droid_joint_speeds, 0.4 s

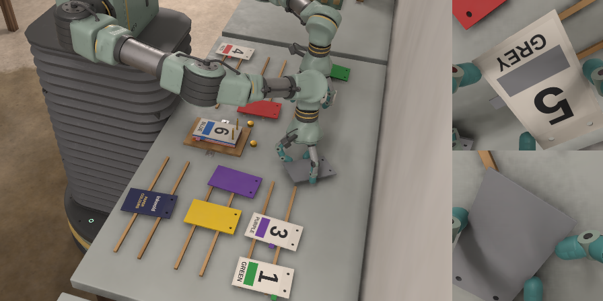R joints 86 17 -103 58 -124 95 67, 642 -178 16, 6 -16 -99, -60 78 -16, 70, tips 0 -66 147, 24 21 133, -24 20 132. L joints 86 6 -83 55 -134 113 102, 619 38 91, 0 0 -100, -1 100 0, 97, tips 0 63 146, 47 -27 147, -45 -27 147. Torso joints 270. Base. Camera 717 -1149 968, -21 69 -69, 95 30 2

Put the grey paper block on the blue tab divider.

[0.24, 0.29, 0.09, 1.08, -0.10, 0.38, 1.04, 0.61, 0.000, -0.009, -0.002, 0.000, 0.000, 0.000, 0.000, 0.000, 0.000, 0.00, 0.00, 0.00, -0.01, 0.00, 0.00, 0.00, 0.34, 0.000, 0.000, 0.000, 0.000, 0.000, 0.000, 0.000, 0.000, 0.000, 0.000, 0.000, 0.000, 0.000]
